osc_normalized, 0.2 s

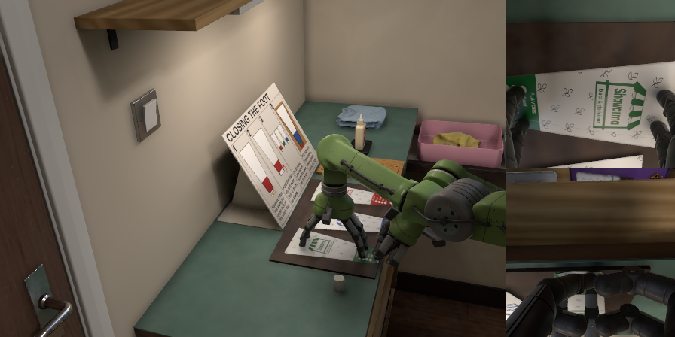R 449 -58 800, 50 0 -86, 0 100 0, 0, tips 0 0 147, 18 11 108, -18 11 108, -18 -11 108. L 563 -79 800, 1 0 -100, 100 -4 1, 126, tips 18 74 147, 18 -74 146, -18 -74 147, -18 74 147. Base. Camera 344 958 1572, 33 -82 -46, -94 -34 -6

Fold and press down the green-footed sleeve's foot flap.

[-0.011, -0.001, 0.028, 0.000, 0.000, 0.000, 1.00, 0.000, 0.000, 0.000, 0.000, 0.000, 0.000, 0.000, 0.000, 0.000, 0.000, 0.000, 0.000, 0.001, 0.000, -0.002, 0.000, 0.000, 0.000, -1.00, 0.000, 0.000, 0.000, 0.000, 0.000, 0.000, 0.000, 0.000, 0.000, 0.000, 0.000, 0.000, 0.000, 0.000, 0.000]
